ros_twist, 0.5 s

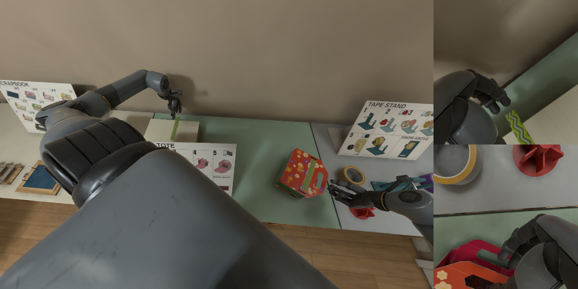R 547 -244 111, 12 88 -47, -6 -46 -88, 30, tips 16 23 124, 26 70 125, 6 70 125, -13 40 67. L 382 578 122, -31 -22 -92, -75 -53 38, 66, tips 16 -5 123, 27 -88 125, 6 -88 124, -13 -40 66. Base. Head 40 60. Camera 101 42 741, 38 32 -87, 64 -77 0

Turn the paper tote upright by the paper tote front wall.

right_twist: {linear: {x: 0.005, y: 0.042, z: -0.019}, angular: {x: 0.00, y: 0.00, z: 0.00}}
right_gripper: {position: 0.018}
right_thumb: {thumb_x: -0.001, thumb_y: 0.004, thumb_z: -0.001}
right_index: {index_x: -0.001, index_y: -0.008, index_z: 0.000}
right_middle: {middle_x: 0.000, middle_y: -0.011, middle_z: -0.002}
right_ring: {ring_x: 0.000, ring_y: 0.000, ring_z: 0.000}
left_twist: {linear: {x: 0.000, y: 0.000, z: 0.000}, angular: {x: 0.00, y: 0.00, z: 0.00}}
left_gripper: {position: 0.067}
left_thumb: {thumb_x: 0.000, thumb_y: 0.000, thumb_z: 0.000}
left_index: {index_x: 0.000, index_y: 0.000, index_z: 0.000}
left_middle: {middle_x: 0.000, middle_y: 0.000, middle_z: 0.000}
left_ring: {ring_x: 0.000, ring_y: 0.000, ring_z: 0.000}
cmd_vel: {linear: {x: 0.000, y: 0.000}, angular: {z: 0.000}}
head: {pan: 0.00, tilt: 0.00}
